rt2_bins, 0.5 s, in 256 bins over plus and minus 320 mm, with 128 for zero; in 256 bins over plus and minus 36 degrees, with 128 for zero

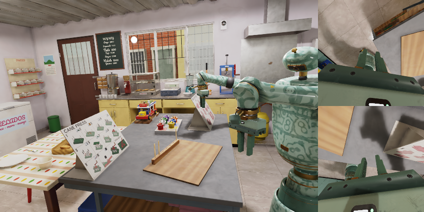R 495 -395 1092, -1 0 -100, 2 -100 0, 26. L 595 348 1099, 1 -1 -100, 41 -91 2, 24. Base. Camera 944 939 1413, -9 -97 -21, -99 11 -7

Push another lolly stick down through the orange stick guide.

0 128 128 128 128 128 128 194 128 128 128 128 128 128 200 133 146 146
